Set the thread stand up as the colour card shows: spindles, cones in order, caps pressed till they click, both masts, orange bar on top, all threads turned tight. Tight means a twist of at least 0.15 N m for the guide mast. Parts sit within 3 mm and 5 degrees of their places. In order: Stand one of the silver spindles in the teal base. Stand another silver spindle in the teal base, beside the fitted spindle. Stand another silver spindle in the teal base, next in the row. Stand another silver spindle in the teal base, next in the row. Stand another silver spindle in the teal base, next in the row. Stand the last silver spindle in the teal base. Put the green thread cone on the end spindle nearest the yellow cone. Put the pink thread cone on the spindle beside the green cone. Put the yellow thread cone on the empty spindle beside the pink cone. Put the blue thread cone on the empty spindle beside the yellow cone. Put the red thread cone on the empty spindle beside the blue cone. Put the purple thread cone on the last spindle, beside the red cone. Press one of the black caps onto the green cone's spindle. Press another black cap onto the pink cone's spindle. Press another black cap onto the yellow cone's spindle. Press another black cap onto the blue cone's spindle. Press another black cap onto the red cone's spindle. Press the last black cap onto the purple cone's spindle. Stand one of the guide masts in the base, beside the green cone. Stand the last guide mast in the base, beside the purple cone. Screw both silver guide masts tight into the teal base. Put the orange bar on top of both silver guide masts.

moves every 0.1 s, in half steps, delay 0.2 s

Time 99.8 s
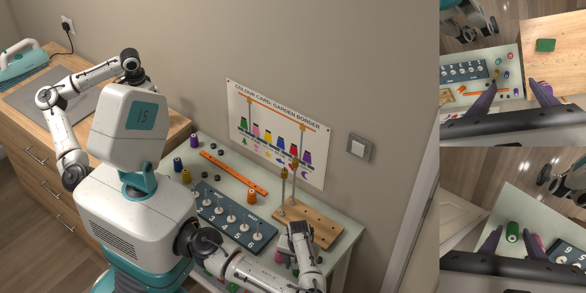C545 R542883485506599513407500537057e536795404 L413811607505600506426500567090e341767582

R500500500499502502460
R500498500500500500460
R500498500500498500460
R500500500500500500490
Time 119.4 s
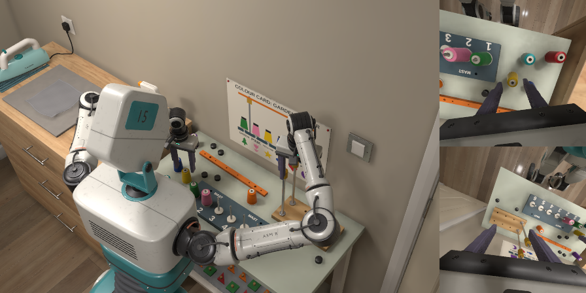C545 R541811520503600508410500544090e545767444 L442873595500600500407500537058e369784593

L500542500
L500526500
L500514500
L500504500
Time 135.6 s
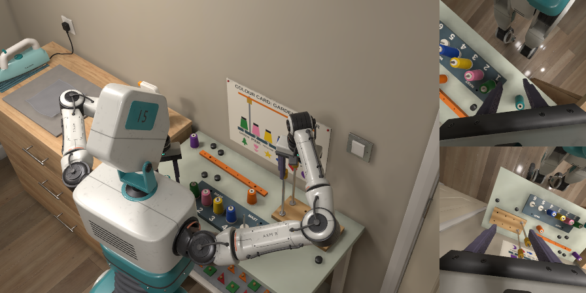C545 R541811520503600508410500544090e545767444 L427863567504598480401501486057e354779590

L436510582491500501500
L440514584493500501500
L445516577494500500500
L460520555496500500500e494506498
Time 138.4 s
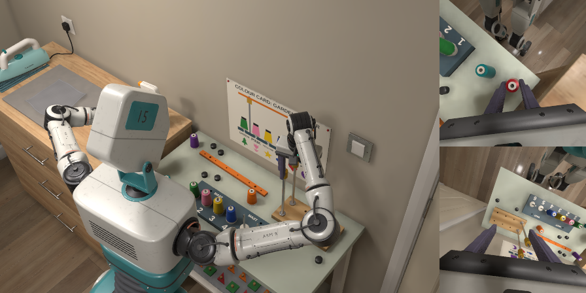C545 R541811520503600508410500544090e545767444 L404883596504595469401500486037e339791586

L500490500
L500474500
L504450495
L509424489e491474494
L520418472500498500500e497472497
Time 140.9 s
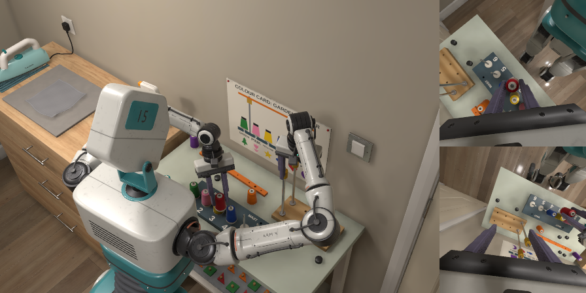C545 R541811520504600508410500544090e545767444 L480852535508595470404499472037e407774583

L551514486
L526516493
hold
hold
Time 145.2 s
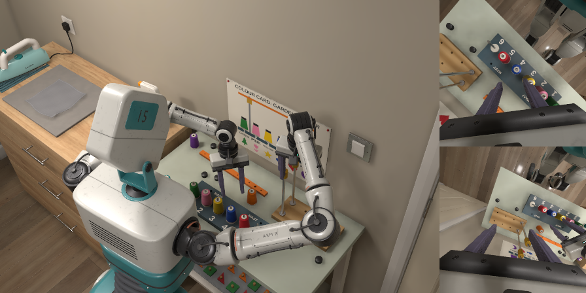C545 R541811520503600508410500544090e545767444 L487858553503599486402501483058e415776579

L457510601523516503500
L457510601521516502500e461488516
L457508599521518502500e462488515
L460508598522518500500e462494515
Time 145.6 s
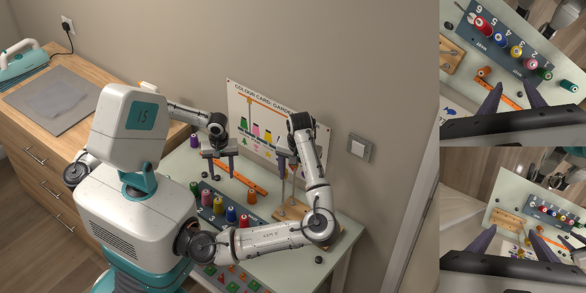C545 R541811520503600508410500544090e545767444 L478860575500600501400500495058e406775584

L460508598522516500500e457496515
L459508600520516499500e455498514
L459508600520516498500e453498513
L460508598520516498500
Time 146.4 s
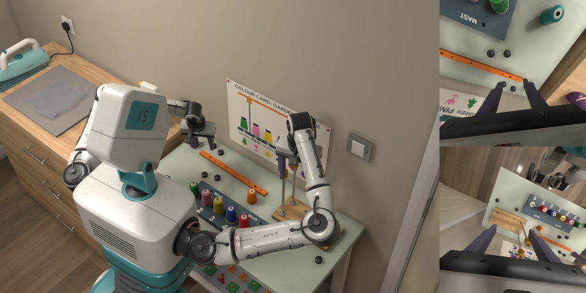C545 R541811520503600508410500544090e545767444 L460864619507595531402500522058e386774590

L464510593519516495500e457514506
L468516580516512493500e454530507
L478520554510508496500e467534506
L489518528507504499500e481526503
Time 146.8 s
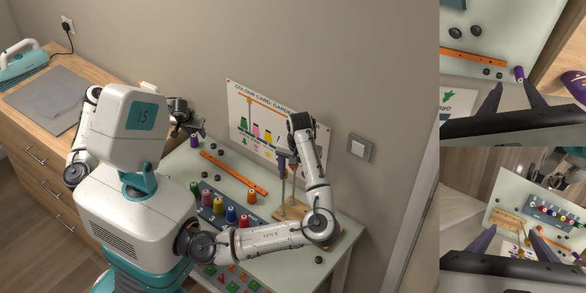C545 R541811520503600508410500544090e545767444 L452866640515589543406500534058e375777592

L497508512e493512501
L499502502
hold
hold
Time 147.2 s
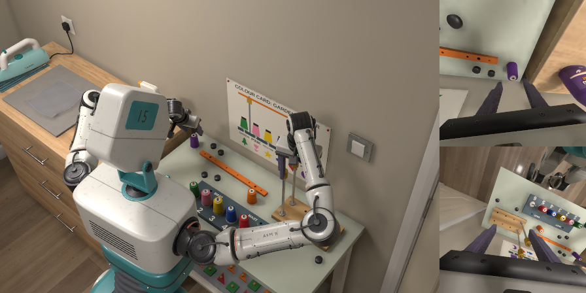C545 R541810520503600508410500544090e545767444 L449869646518587546407500537058e371782593

hold
L499516497
L495532496501502498500
L494548498e506516502
L498554499e516518502
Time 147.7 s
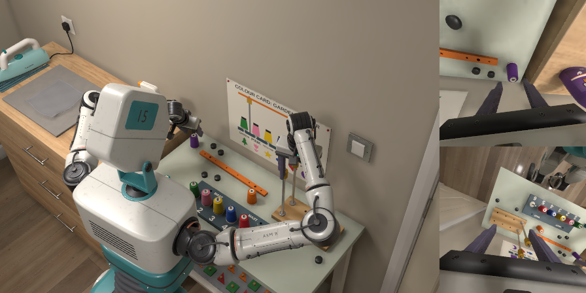C545 R541811520503600508410500544090e545767444 L449871645518587547407500537058e371783593

L501546498e512526503
L500530500500500500460e508516501
L497514501500498500460e506506500
L500502500500500500460e502504501
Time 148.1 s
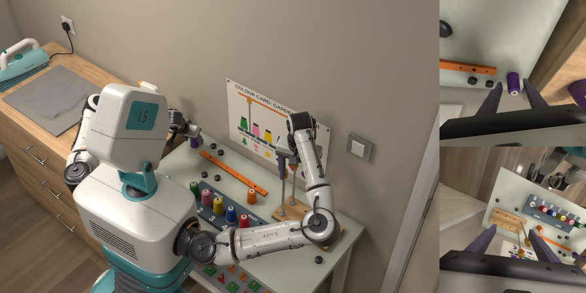C545 R541811520503600508410500544090e545767444 L449882645519587546407500537058e372787594

L503500499500500500460
L500500500500500500490
L500500500500500500490
L500496500500500500490
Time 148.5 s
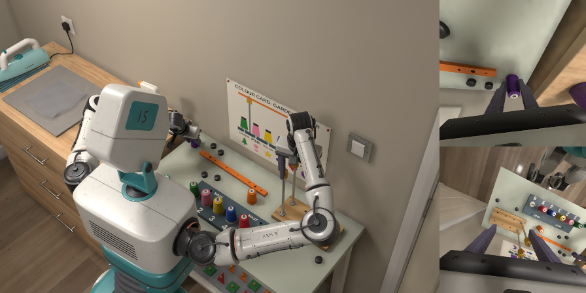C545 R541810520504600508410500544090e545767444 L449883645519586547407500537035e373788594

L500480500
L502460496500502500500
L510440480500508500500
L522426462500516500500
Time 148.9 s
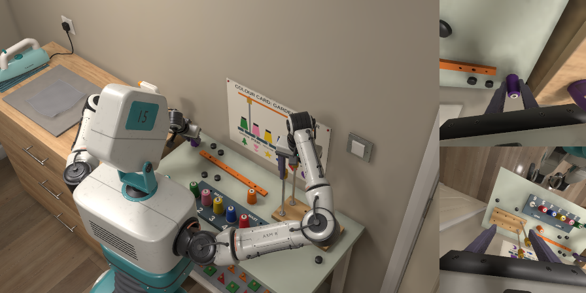C545 R541811520503600508410500544090e545767444 L449880645519586547407500537035e373788594

L534434438500524500500e487462495
L543452420500532500500e491466494
L550468410500536500500e500476496
L552480405497538501500e505486498
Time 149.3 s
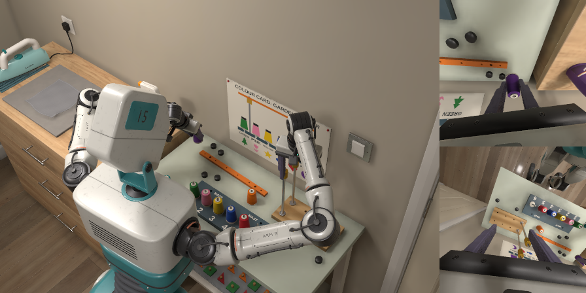C545 R541810520503600508410500544090e545767444 L454866634525586544414500550035e369780593

L551486402498540499500e512488498
L550490404500540500500e516488498
L550490404500538500500e522490498
L551488402498538499500e527492498
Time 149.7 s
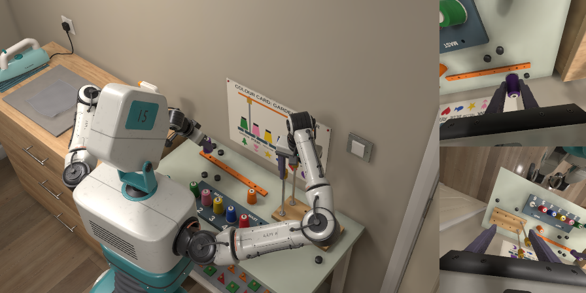C545 R541811520503600508410500544090e545767444 L465861613537586534432500574035e370776592

L549488401498540499500e534492497
L548490403500540500500e534492497
L549488401500538500500e541492495
L549490401500538500500e543494494
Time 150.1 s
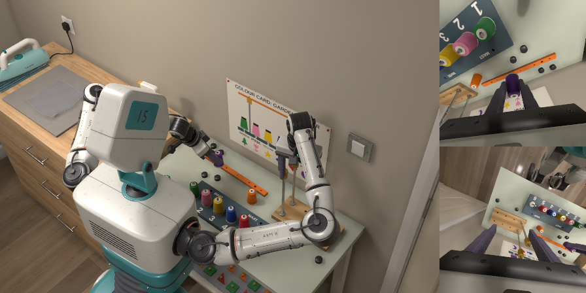C545 R541811520503600508410500544090e545767444 L476859591545586522457500590035e376774591

L547490400498540499500e547494491
L546488402498540499500
L546488402500538500500
L547490400500538500500
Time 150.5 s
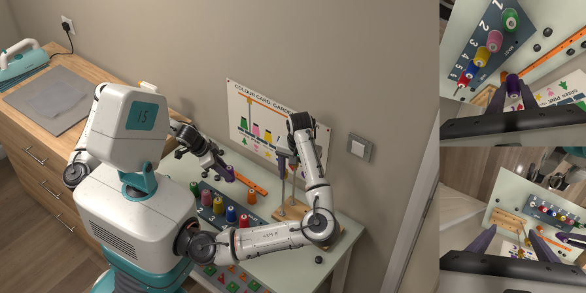C545 R541811520503600508410500544090e545767444 L487856569550587507486500599035e386772590

L546488402498538499500e557502482
L546488404498538499500e558502478
L544488402500540500500e562508476
L544488402501540498500e563514474
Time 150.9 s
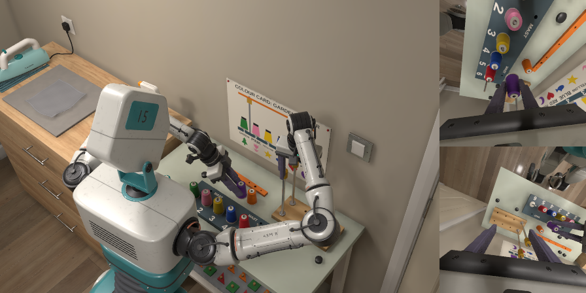C545 R541811520504600508410500544090e545767444 L497854547549587492516500599035e399772586

L543492405499538497500e561518471
L540498413498534499500
L528506438500524500500
L517514464501514498500
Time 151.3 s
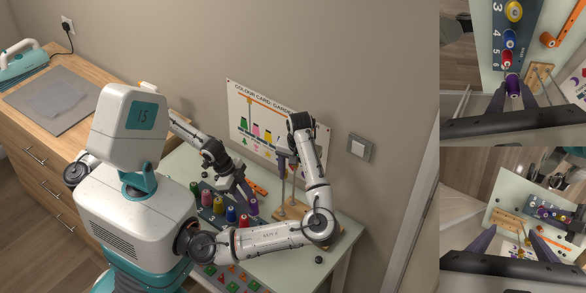C545 R541810520504600508410500544090e545767444 L507852526545587478544500590035e413775580

L507510483499506497500
L502504496
L499500502500500500500
hold
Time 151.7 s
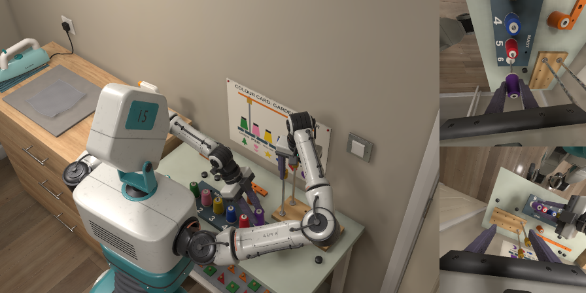C545 R541811520504600508410500544090e545767444 L510854518543586473553500585035e420779576

hold
L496506505
L491514507
L491520505
L496526500
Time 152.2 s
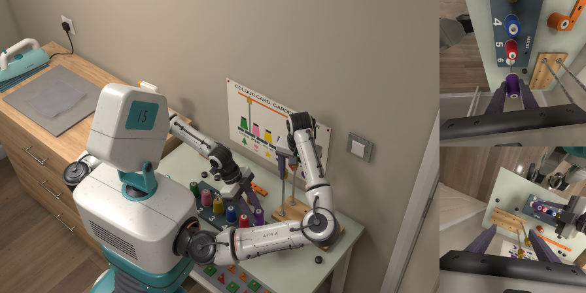C545 R541811520503600508410500544090e545767444 L509855519543586474553500585035e419779577

L498540499
L500556500e507526499
L500564500e510528496
L500562500e510532496
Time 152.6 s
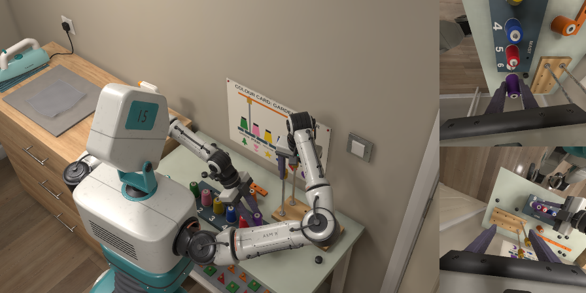C545 R541811520503600508410500544090e545767444 L508862520543586473553500585035e419782577

L502546501e505524498
L500530500e506512496
Le500506500
L500502500
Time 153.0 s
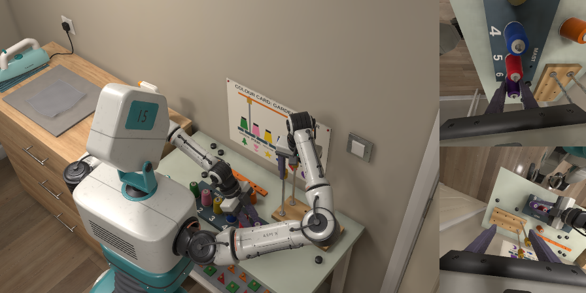C545 R541811520503600508410500544090e545767444 L509874520543586473553500585035e421789576

hold
hold
L500502500500500500514
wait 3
L500500500
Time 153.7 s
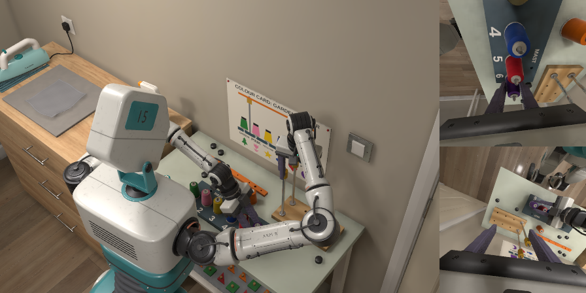C545 R541810520504600508410500544090e545767444 L509875519543586474553500585035e421790576

hold
L500488500
L500470500
L500446500
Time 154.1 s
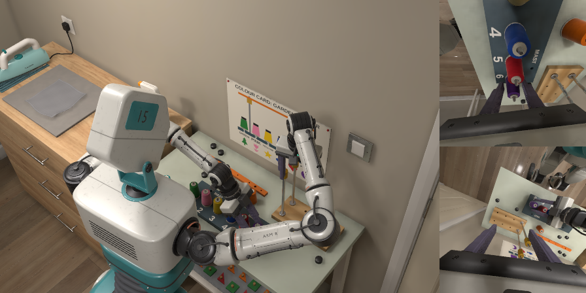C545 R541811520503600508410500544090e545767444 L508875519543586474553500585049e421790576

L500424500
L497424514501496503500e488452502
L491444533503486508500
L483470558504474510495
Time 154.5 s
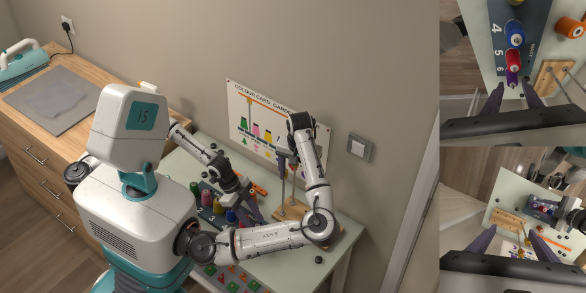C545 R541811520503600508410500544090e545767444 L508864520543586474552500585049e419784577

L474492585507464516500
L468506599507458520500
L467510601504456521500e483476504
L466512600504456521500
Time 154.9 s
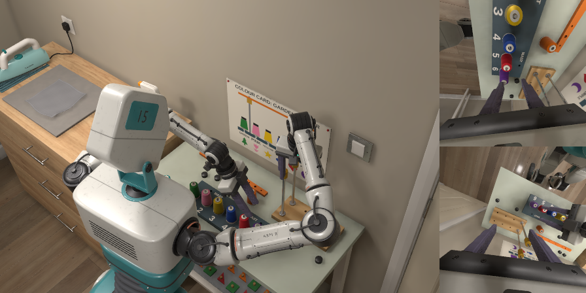C545 R541811520503600508410500544090e545767444 L505856532540590485536500593046e415775579

L465512602504456521500
L466512600500456522500
L465512602499454519500
L465512602498452514500e484500508
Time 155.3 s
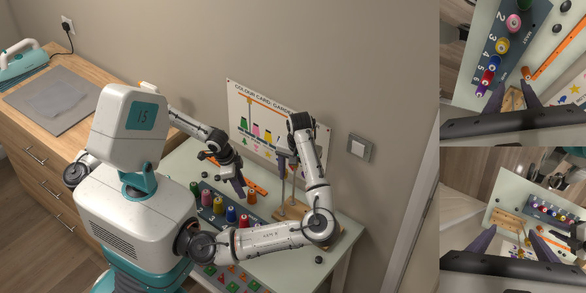C545 R541811520503600508410500544090e545767444 L497858555527596499503500600044e411772580

L465510602498452510500e481498510
L467508603500454506500
L467510603501454503500
L468510606503452499500
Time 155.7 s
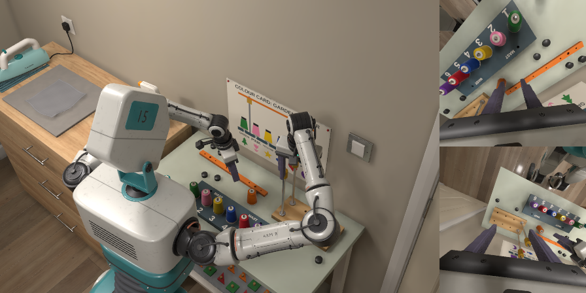C545 R541811520503600508410500544090e545767444 L490861578515599505466501594044e407773582

L470508606503452497500
L470508605505454493500e478504511
L468510604509454493500e479504509
L470508606512452492500e484506507
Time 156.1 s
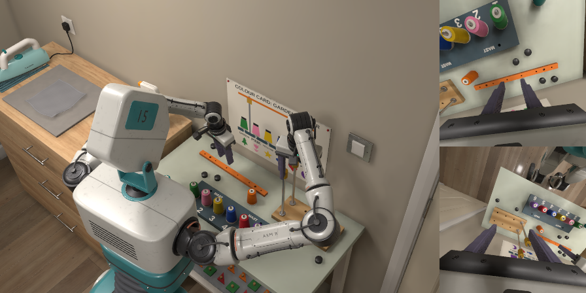C545 R541811520503600508410500544090e545767444 L482863601512599511435500576044e402776586

L470508606512452492500e490508504
L468508604513454495500e499512502
L470512600513456495500e509516499
L475516583512464496500e509524499
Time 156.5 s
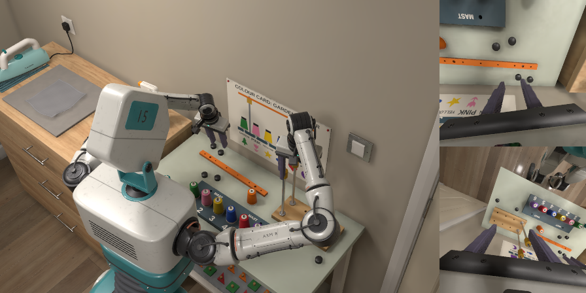C545 R541811520503600508410500544090e545767444 L475865625512597522412500547044e399777587

L483522553509478499500e510532502
L491520527504488500500e504526502
hold
L499502502
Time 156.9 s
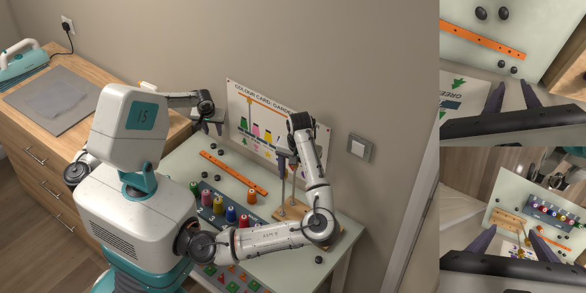C545 R541811520504600508410500544090e545767444 L470869642507594532403500522044e401783588

L500500500
hold
hold
L500520500
L498542499
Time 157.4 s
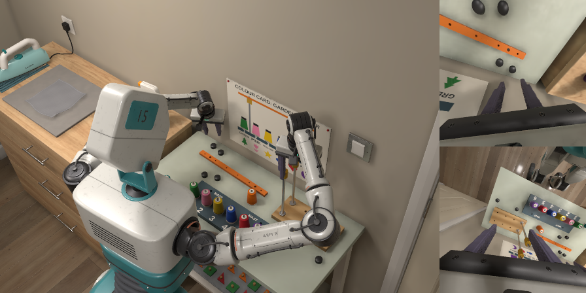C545 R541811520503600508410500544090e545767444 L470870643507594533402500520044e401784588

L496564498
L498572499
L498562499
L500538500
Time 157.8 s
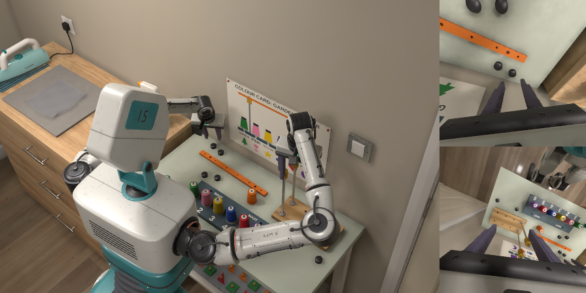C545 R541811520503600508410500544090e545767444 L469878643507594533402500520044e402789588

L500518500
hold
hold
L500498500500500500460
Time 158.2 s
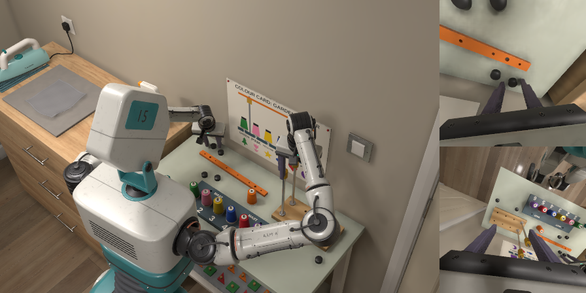C545 R541811520503600508410500544090e545767444 L469888643507594533402500520044e403796587

L500498500500500500460
L500500500500500500460
hold
L500500500
L500500500500500500475
L500496500
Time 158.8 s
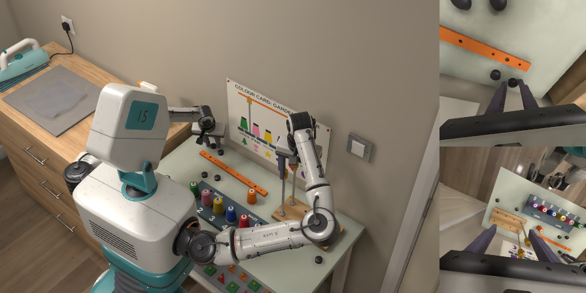C545 R541811520503600508410500544090e545767444 L469888643507594533402500520025e403796587

L500482500
Re500502500 L500462496e492468503
L495440481e482446508
L491426459
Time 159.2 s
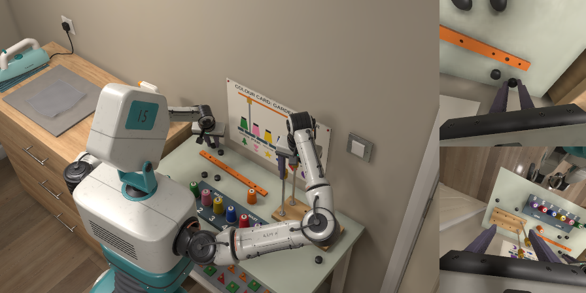C545 R541811520503600508410500544090e545767444 L469886643507594533402500520024e403794587

L486430438
L482444422
L479460409e465440496
L477470404e473446493
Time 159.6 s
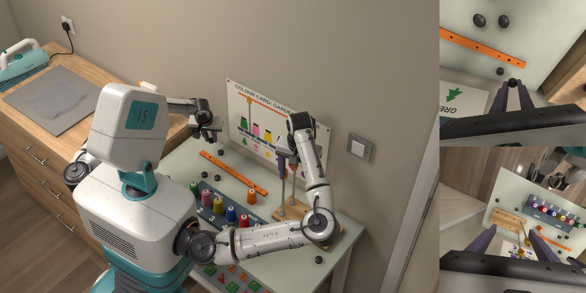C545 R541811520503600508410500544090e545767444 L467872635508594534402500521024e396781589

L475478401e477456493
L475480401
L476482400
L478482400
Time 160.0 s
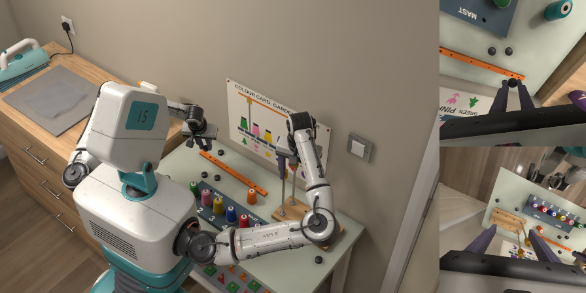C545 R541810520503600508410500544090e545767444 L462864614508594534402501521024e389769588

L478482400e504466484
L478482400
L479486403
L480490412
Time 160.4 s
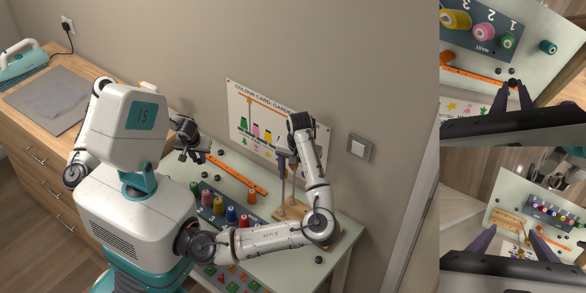C545 R541811520503600508410500544090e545767444 L457859593508594534402500520024e387761586

L485502436
L490512461
L497512481e513498495
hold
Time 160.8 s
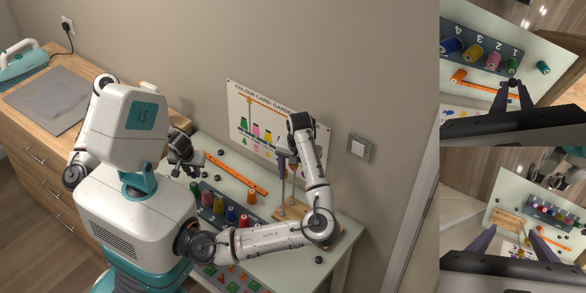C545 R541811520503600508410500544090e545767444 L452858574507594534402500520024e390757583

hold
hold
L500500500
hold
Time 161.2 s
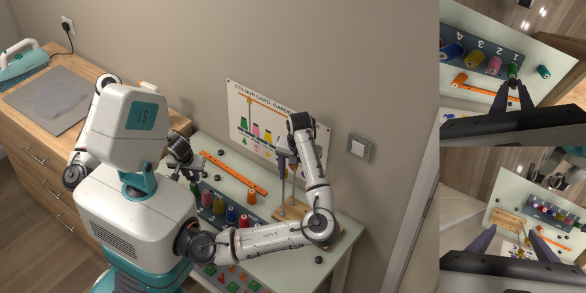C545 R541811520503600508410500544090e545767444 L452859572507594533402500520024e392757582

hold
L500502500
L498504499
L498506499
L498506499
L498506499
L500506500
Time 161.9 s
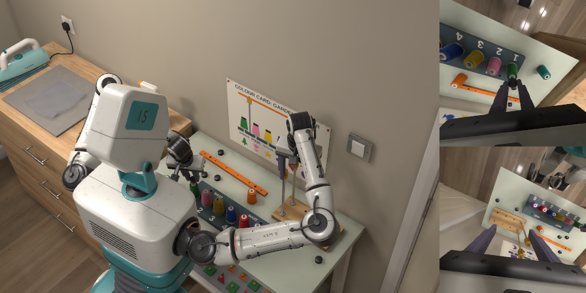C545 R541811520503600508410500544090e545767444 L452860572507594533402500520024e392757583

L500506500
L500506500
L500506500
L500506500
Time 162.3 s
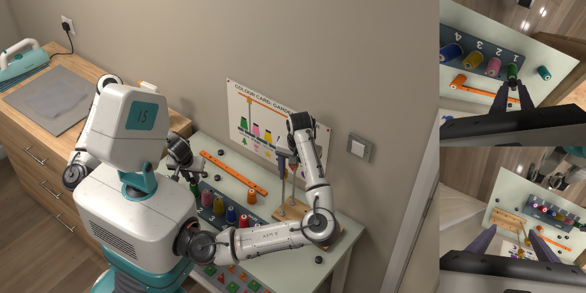C545 R541811520503600508410500544090e545767444 L452861572507594533402500520024e392758583

L500506500
L500506500
L500506500
hold
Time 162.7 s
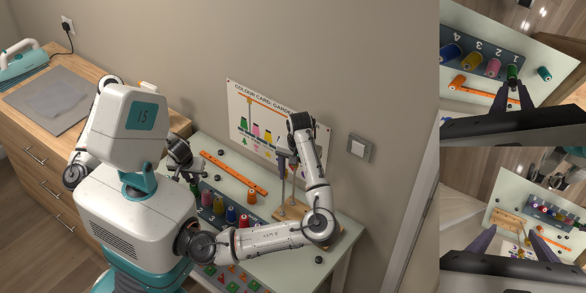C545 R541811520503600508410500544090e545767444 L451862572507594533402500520024e393759583

hold
hold
L500506500
L500512500
L500518500
